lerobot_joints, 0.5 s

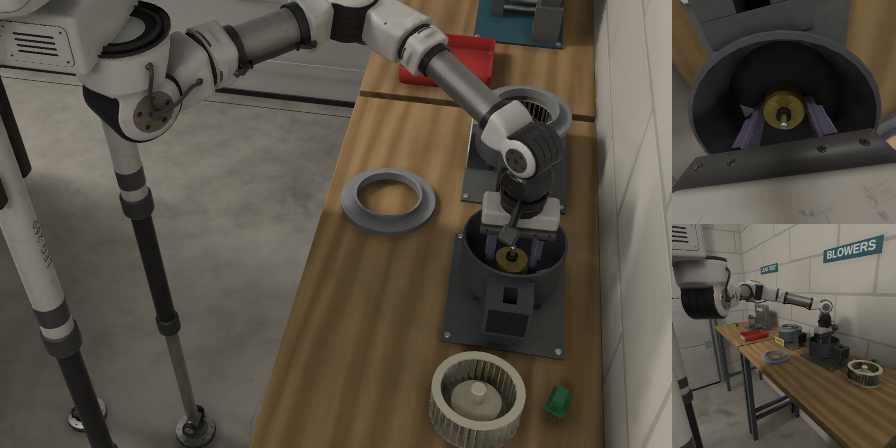R joints -53 94 105 90 87 75 50, 787 84 53, 0 0 -100, -100 -5 0, 55. Torso joints 672. Base. Camera 717 -874 1035, -16 70 -70, 98 21 -1
{"j1.pos": -52.6, "j2.pos": 93.6, "j3.pos": 104.8, "j4.pos": 90.5, "j5.pos": 86.7, "j6.pos": 75.1, "j7.pos": 50.1, "grip.pos": 50, "t1.pos": 672.0, "forward.pos": 0.0, "left.pos": 0.0, "turn_left.pos": 0.0}

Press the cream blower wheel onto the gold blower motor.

{"j1.pos": -52.8, "j2.pos": 94.5, "j3.pos": 104.1, "j4.pos": 90.9, "j5.pos": 85.9, "j6.pos": 75.8, "j7.pos": 50.0, "grip.pos": 62, "t1.pos": 672.0, "forward.pos": 0.0, "left.pos": 0.0, "turn_left.pos": 0.0}
